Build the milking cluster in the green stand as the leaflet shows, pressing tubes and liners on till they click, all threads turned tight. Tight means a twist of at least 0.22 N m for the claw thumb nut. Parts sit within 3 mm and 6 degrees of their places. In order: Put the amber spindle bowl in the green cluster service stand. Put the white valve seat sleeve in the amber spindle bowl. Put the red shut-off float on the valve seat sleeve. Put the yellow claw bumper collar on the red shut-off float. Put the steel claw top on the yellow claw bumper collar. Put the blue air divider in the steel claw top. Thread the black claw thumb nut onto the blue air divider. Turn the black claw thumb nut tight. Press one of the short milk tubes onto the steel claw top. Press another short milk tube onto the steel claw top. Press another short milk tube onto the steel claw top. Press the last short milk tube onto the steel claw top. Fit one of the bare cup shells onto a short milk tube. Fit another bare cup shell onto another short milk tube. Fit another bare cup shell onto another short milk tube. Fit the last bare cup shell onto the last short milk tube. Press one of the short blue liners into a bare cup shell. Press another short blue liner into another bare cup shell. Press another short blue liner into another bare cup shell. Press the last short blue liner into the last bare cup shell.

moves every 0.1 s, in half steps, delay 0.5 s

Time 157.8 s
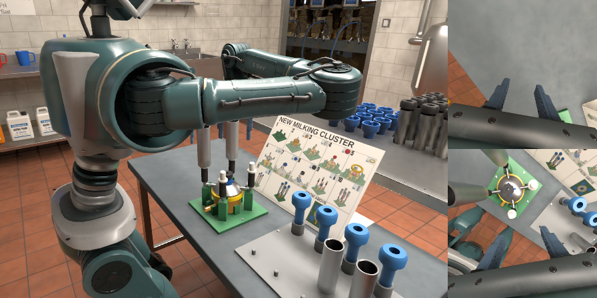C524 R510581441501600499600499490065e548533378 L460622538500600500600500491046e392538549

R569530422
R569530422
R568532423
R569534425
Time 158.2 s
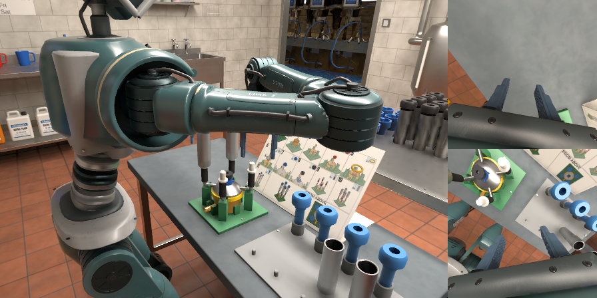C524 R524588424500600499600500490065e544537353 L460622538500600500600500491046e392538549

R568538423
R566542424
R562548429
R556556437
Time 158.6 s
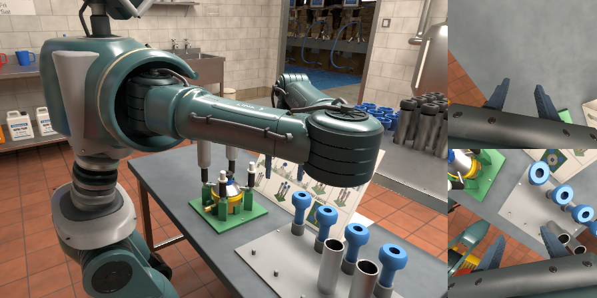C524 R538594408499600498600500490065e535539334 L460622538500600500600500491046e392538549

R540554458
R521544478
R506524492
R503508497
